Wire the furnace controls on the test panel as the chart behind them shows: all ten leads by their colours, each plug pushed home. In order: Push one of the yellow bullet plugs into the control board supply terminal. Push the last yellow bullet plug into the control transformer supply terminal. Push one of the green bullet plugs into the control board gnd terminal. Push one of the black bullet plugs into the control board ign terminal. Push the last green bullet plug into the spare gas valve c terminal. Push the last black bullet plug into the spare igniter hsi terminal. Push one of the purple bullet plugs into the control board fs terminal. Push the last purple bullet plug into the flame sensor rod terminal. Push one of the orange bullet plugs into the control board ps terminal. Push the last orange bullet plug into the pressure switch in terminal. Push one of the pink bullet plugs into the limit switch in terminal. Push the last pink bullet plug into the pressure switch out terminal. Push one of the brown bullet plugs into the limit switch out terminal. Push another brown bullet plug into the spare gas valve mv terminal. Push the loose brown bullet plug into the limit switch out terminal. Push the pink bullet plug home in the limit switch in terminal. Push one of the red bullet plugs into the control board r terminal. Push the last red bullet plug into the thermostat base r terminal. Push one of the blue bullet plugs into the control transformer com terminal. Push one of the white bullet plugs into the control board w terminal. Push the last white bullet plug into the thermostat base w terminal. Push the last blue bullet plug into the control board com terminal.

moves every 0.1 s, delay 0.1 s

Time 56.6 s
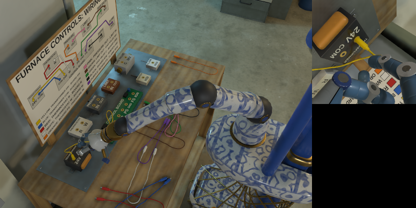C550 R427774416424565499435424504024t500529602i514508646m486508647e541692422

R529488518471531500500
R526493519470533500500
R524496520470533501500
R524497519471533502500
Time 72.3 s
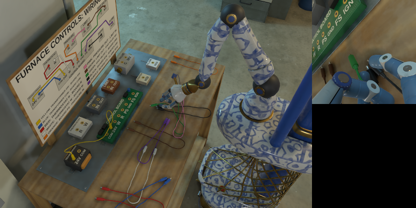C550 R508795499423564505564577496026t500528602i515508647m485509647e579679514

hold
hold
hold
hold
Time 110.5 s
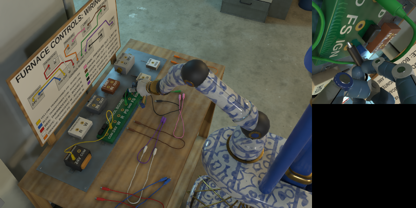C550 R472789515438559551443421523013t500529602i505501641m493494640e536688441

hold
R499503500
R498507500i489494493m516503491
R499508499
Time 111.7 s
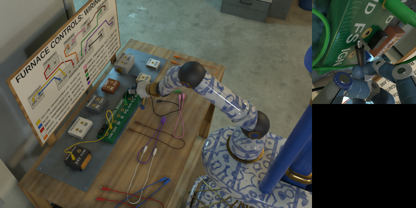C550 R471793516438560551443421523012t500529602i503503641m495494639e534690442

R499492499
R498491500
R498492501
R499495501
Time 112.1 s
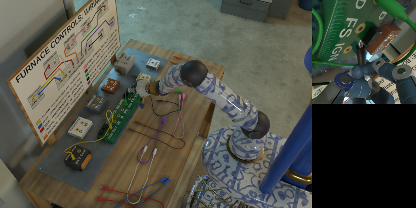C550 R471790516438559551443421523012t500529602i503504641m495493639e535689442

hold
hold
hold
Ri511503507m493507509
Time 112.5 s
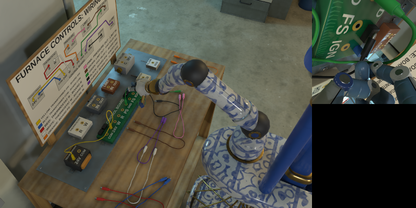C550 R471789516438560551443421523012t500529602i499502639m508493629e536688442

Ri516506507m484512513
Rm484512513
Rm483512512
Rt500500499i503501501m487508507
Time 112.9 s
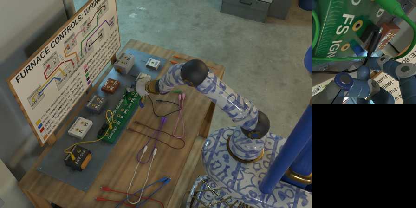C550 R471789516438560551443421523016t500528602i513507646m496502641e536688442

hold
hold
hold
hold
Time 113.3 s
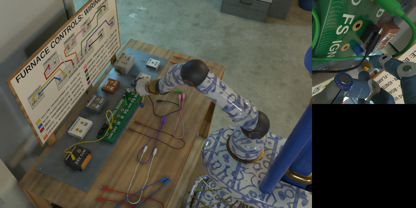C550 R471789516438560551443421523026t500529601i515508647m486508646e536688442

Rt500500501
hold
hold
hold
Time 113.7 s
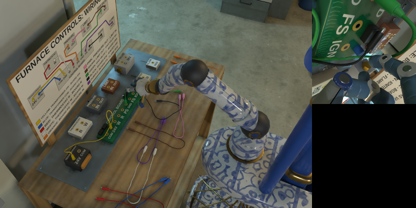C550 R471789516438560551443421523026t500529602i515508647m485508646e536688442

hold
hold
hold
hold
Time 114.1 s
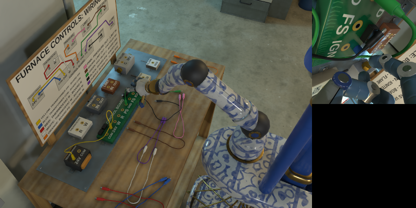C550 R471789516438560551443421523026t500529602i515508647m485508646e536688442

hold
hold
hold
hold
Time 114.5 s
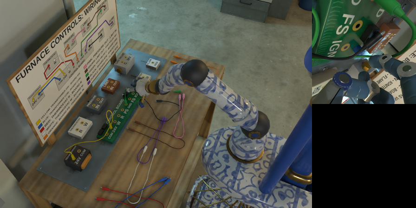C550 R471789516438560551443421523026t500529602i515508647m485508646e536688442

hold
hold
hold
hold
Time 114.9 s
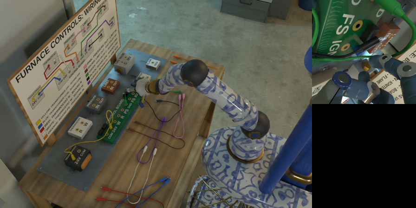C550 R471789516438560551443421523026t500529602i515508647m485508646e536688442

hold
hold
hold
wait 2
R506494495
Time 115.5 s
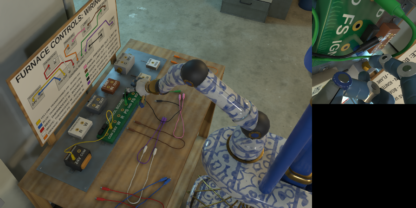C550 R471789516438560551443421523026t500529602i515508647m485508646e536688442

R512487490
R516481487497500497500
R517480487492501493500
R512486490487502489500
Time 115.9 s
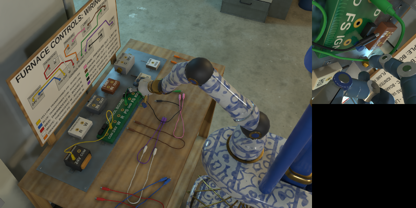C550 R475785512439561550442422524026t500529602i515508647m485508646e541682440

R506492494484503486500
R504492499481505484500
R504487500478507482500e534500554
R506483497475510482500
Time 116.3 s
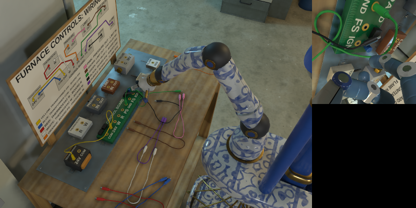C550 R479781509454581537431442542026t500529602i515508647m485508646e556674452

R508483491473514483500
R512488489474519484500
R515501487475522483500
R515513488477522482500
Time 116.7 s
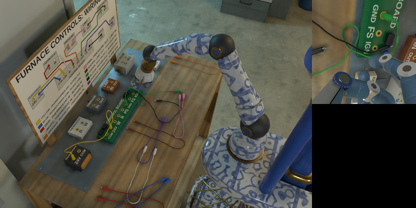C550 R484775505481598511433479571026t500529602i515508647m485508646e560678464

R511519491479519483500
R507518493481514485500
R504515495484509487500
R503513497487505490500
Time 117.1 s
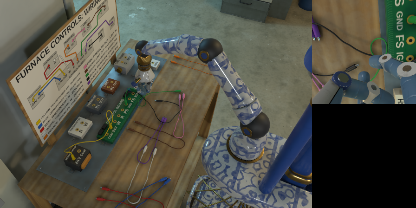C550 R489781500505598483454518587026t500529602i515508647m485508646e551690472

R503513497491502493500
R503512497
R501507498499500499500
hold
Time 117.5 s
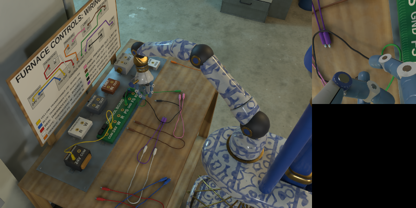C550 R491787499514594469461534586026t500529602i515508647m485508646e547700477

hold
hold
R503505497499500500500
R507511495498500499500
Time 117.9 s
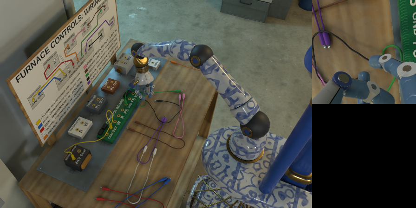C550 R491787499514594469461534586026t500529602i515508647m485508646e546700477

R510518493496500498500
R511523491494500498500
R510523490495501498500
R509521491496501498500
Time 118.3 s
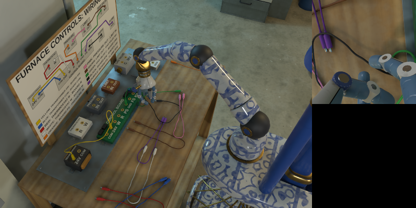C550 R495795495516592464462540584026t500529602i515508647m485508646e547702479

R506517493
R504512495
R502505497
Ri502503501m499501501
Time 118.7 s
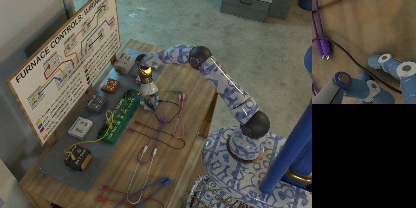C550 R497802492517590461463543582024t500529602i514507646m486508646e546705480

Ri503505502m497503503
Ri505507503m496504504
Ri492499500m508497501
R500503499i482493491m517491491
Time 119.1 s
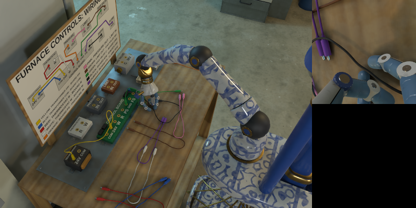C550 R498802492517590461463543583024t500528602i514507646m487507646e547704480

hold
Rm512494491
Ri490497494m511497493
hold
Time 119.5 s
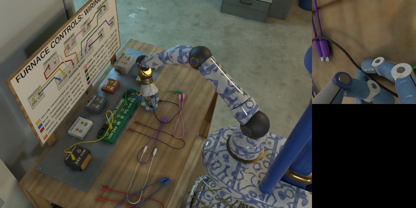C550 R498803492518590461463543582011t500529602i505501642m494500642e546705480

hold
Rt500500499
hold
hold
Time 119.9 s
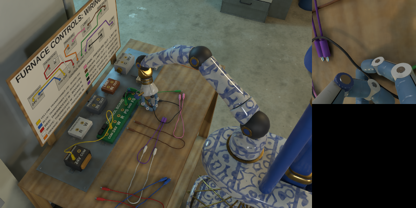C550 R498802492518590461463543582011t500529602i505501642m494500642e546705480

R500494500
R500487500
R500482500t500500501
R500481500
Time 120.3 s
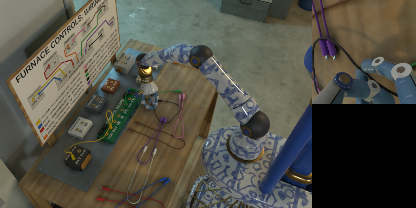C550 R498799492518590461463543582011t500529601i505501642m494500642e547703480

R500483500
R500487500
hold
R500498500t500500499
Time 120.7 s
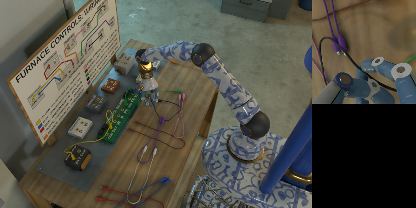C550 R498793492517590461463543583011t500529602i505501642m494500642e548700478

hold
hold
hold
hold
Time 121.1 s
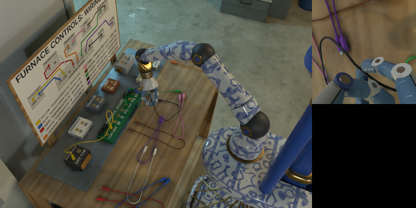C550 R498792492518590461463543582011t500529601i505501642m494500642e548699478

Rt500500501
hold
hold
R502498495502499501500
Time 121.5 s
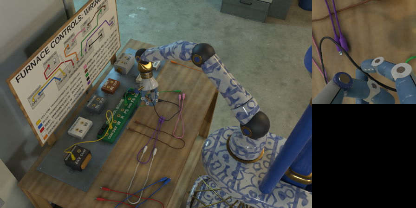C550 R498792492518590461463543582011t500529602i505501642m494500642e548699478

R505495488505497502500
R510491480509492505500t500500499e515467482
R514490474514486508500
R519490472513481508500
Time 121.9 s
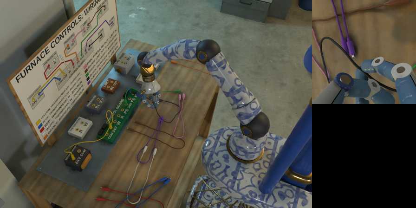C550 R500790486515595471454533583011t500529602i505501642m494500642e551691474

R521491471508479505500
R523495473503479502500
R526499475500478500500t500500501
R528502479499478497500
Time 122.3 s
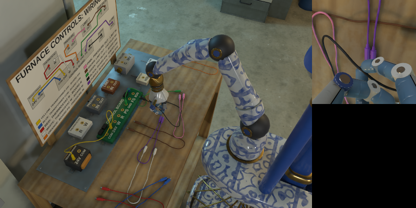C550 R510788475514598486429520567011t500529601i505501642m494500642e560677462

R530505482497478495500
R528508486494479491500
R526510491492480485500
R521510494493485485500t500500499
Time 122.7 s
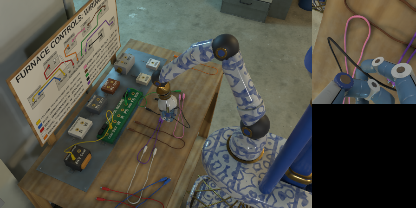C550 R523791468528595488414530540011t500529603i505501642m494500642e562674460

R516508496496493490500
R511505498498498495500
R505502499499499498500
hold
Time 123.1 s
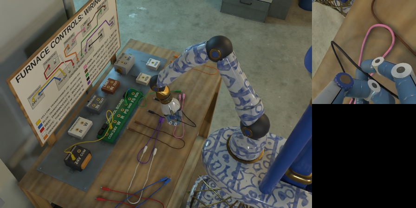C550 R529793466541590486415543529011t500529601i505501642m494500642e558678462

Rt500500501
hold
Ri500503503m505502501
Ri512509503m490510502
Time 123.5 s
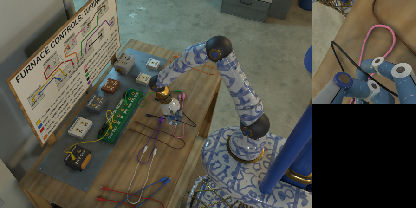C550 R529793466541590486415543529011t500529602i505501642m494500642e558678462

Rm490509502
Rt500500499i511507501
Ri514508502m487508502
Ri514508502m486508502
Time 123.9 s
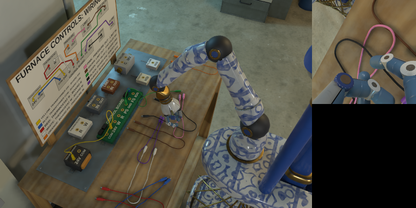C550 R529793466541590486415543529027t500529602i517510645m486508644e558678462

Rm486508502
hold
Rt500500501
hold
